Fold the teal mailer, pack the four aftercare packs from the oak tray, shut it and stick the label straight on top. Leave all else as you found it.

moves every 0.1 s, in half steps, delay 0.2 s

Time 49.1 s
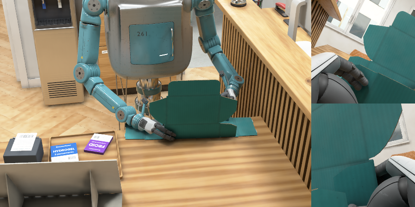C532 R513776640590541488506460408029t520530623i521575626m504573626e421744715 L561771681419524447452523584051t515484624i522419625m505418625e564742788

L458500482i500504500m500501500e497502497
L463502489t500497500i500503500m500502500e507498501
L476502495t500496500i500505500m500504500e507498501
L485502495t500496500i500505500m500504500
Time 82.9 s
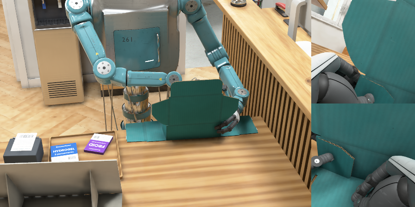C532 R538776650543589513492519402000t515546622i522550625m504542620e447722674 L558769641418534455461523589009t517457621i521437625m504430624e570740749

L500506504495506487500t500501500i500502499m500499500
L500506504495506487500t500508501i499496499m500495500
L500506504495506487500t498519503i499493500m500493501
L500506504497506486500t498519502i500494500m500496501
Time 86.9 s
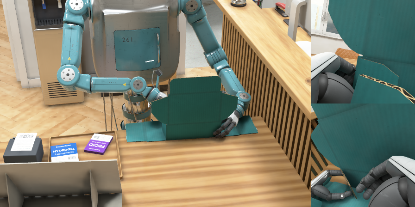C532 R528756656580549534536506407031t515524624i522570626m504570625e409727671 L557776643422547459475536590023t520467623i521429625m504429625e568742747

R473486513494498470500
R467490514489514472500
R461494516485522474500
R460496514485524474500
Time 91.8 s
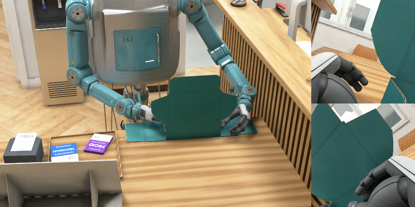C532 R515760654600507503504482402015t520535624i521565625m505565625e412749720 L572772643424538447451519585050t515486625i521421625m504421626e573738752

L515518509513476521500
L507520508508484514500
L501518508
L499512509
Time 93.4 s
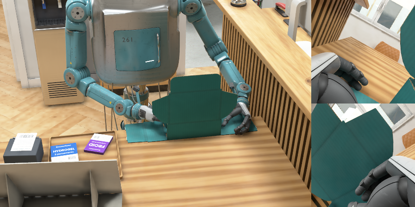C532 R515760654599507508509482402016t520534624i521565625m505565625e410748716 L575775650428532438435504576051t515486625i521421625m504420625e570738762

L555470545493498499500t501487498i500508499m500503499
L560478568490498497500t500497500i500503500m500504500e494488539
L552490580488500498500t500492499i500506500m500504500e484492541
L534504590488500498500t499504501i500498501e472500542
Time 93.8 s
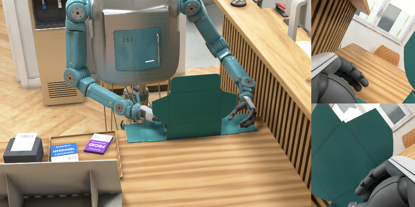C532 R515760654599507508509482402016t520534624i521565625m505565625e410748716 L584769658429531436435507576038t516478624i521426625m504423625e571735767

L519516594488498498500i500498500e463502541
L513520596488498498500
L510522595488500498500t500502500
L509538585489500500500
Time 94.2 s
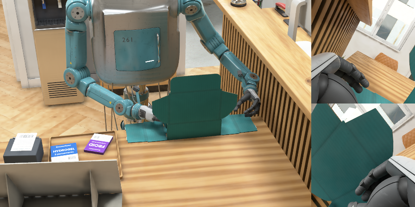C532 R515760654599507508509482402016t520534624i521565625m505565625e410748716 L589771678431527433434515574041t515481625i521425625m504425625e564735776

L509554570488500498500
L507572538490500497500
L504586509491500499500
L500564494494500500500
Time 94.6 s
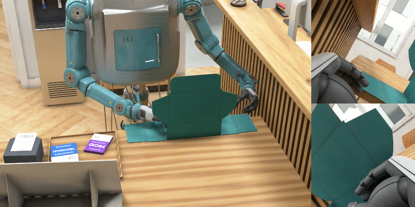C532 R515760654599507508509482402016t520534624i521565625m505565625e410748716 L591781693432522430434522572042t515482625i521424625m504425625e560738774

L500528494
hold
hold
hold
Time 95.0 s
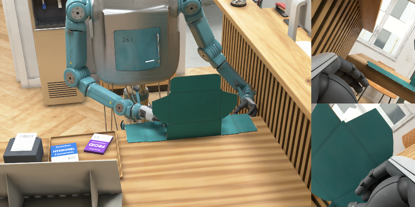C532 R515760654599507508509482402016t520533624i521565625m505565625e410748716 L591790693432520430434524571042t515482625i521424625m504425625e563741764

hold
L499500498
L498498501
hold
L500500500
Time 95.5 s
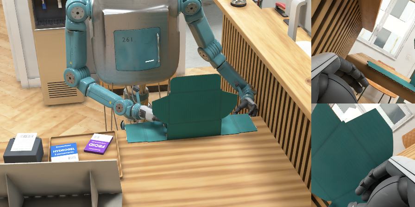C532 R515760654599507508509482402016t520533624i521565625m505565625e410748716 L591790693432520430434524571042t515482625i521424625m504425625e563740765

hold
hold
L498498486
L498498473500502500500
L497498467
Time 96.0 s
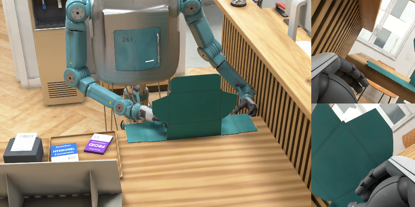C532 R515760654599507508509482402016t520533624i521565625m505565625e410748716 L591789692432520430434524571042t515482625i521424625m504425625e562741765

L500494468499502498500
L502476480499502492500
L507454491496504484500e503490533
L505442496492506481500
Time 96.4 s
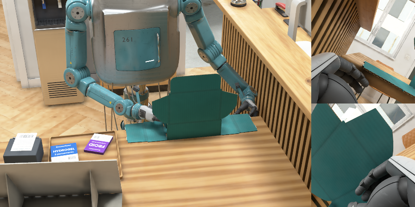C532 R515760654599507508509482402016t520533624i521565625m505565625e410748716 L591787685431521431436526572042t515482625i521424625m504425625e563741763

L499442492490508480500
L495444487488508477500
L492446481485510474500
L488450477482512473500
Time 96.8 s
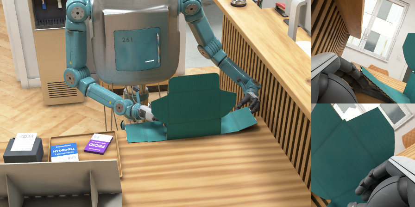C532 R515760654599507508509482402017t520532624i521565625m505565625e410748716 L591775684431528433445540573042t515482625i521425625m504425625e563739770

L484456472480514472500
L482460473480514472500
R500518500500500500500 L481464473478514472500
L479468474478514472500
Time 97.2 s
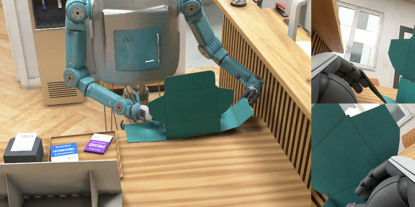C532 R514760654599507508509482402020t522530625i521565625m505566626e409748716 L588765679431533435462560571042t515482625i521425625m504425625e564739768

L478474477478514472500
L476476477478514472500i501498501e510502481
L473478476479514474500i501497501e510500481
L471480475479514474500
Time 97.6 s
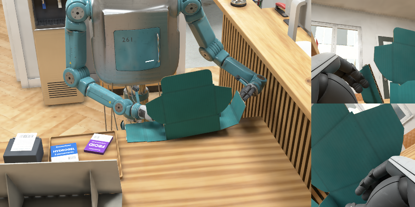C532 R514760654599507508509482402021t522529625i521565625m505567626e409748716 L583759675432537436483577562041t515482625i521426625m504425625e565740763

L468484474481514473500t501501500i501496501m500498501
L460486471480514472500t504500500i501497500
L455488473479514476500t507499500m500498500
L468494480486508486500t509498500i499501499
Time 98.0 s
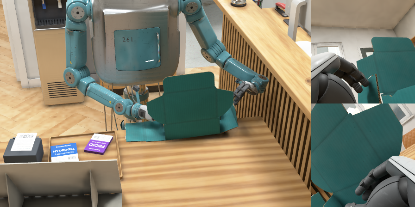C532 R515760655599507508509482402021t523529625i521565625m504566626e409748716 L577755670434541437507587550048t509486624i522422626m504424626e566740759

Lt508498500
L495502498
hold
hold
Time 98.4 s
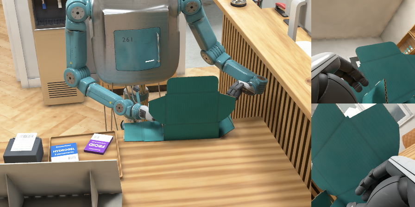C532 R515760654599507508509482402018t521532624i521565625m504565625e410748716 L573754667435541437514589543044t516482624i521423625m504423625e566741757

L500504500
Lt502502501
R496518502
R496520502 L497502499
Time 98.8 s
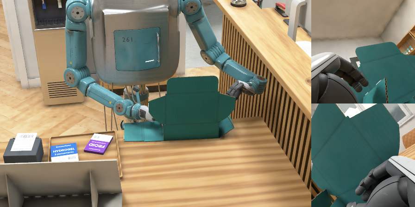C532 R515760654599507508509482402018t521532624i521565625m504565625e410748716 L573754667434541437514589543043t517481624i521423625m504423625e566741757

L484496498503500501500t501503500
L471488497t501503500
L464486497
L462488498t501503500
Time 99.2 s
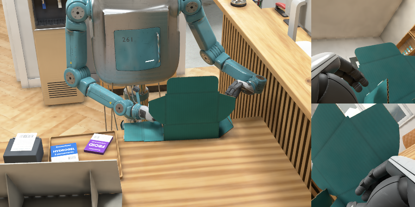C532 R515760654599507508509482402017t521533624i521565625m505565625e410748716 L570752667434542437514589544044t516482624i521423625m504423625e564741758

L462492496
L462494496t501504501
L462498496
L462500498t500504501e482504514
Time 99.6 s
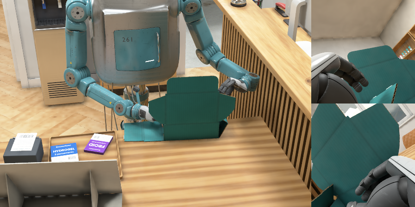C532 R515760654599507508509481402016t521533624i521565625m505565625e410748716 L562749667434542437514589544044t516482624i521423625m504423625e559743761

L476502499
L497502499t500498500i500502500m500503500
L530506501t500496499m500501500
L557510503t500487497i500508499m500504499
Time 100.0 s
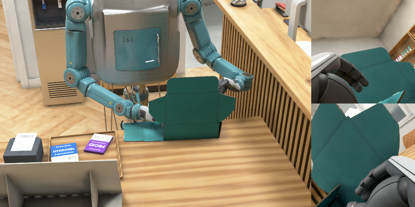C532 R515760654599507508509481402016t521533624i521565625m505565625e410748716 L558749666434542437514589544044t516482625i521423625m504423625e557743763

L569518504t500479494i500514497m500507498
L566526503499498498500t501479494i500515497m500508498
L559526502492492490500t501494499i500503500m500501500
L553526502484486481500t499518504i500486502m500489501
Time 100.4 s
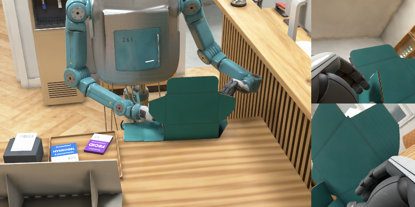C532 R515760654599507508509481402016t521533624i521565625m505565625e410748716 L571753667435541437514589544013t516462620i521437623m504430623e564742759

L549524499479484476500t498532506i500476503m500483502
L546524492479482476500t499528503i500480501m500486501
L537522474480482478500
L526522457483486479500
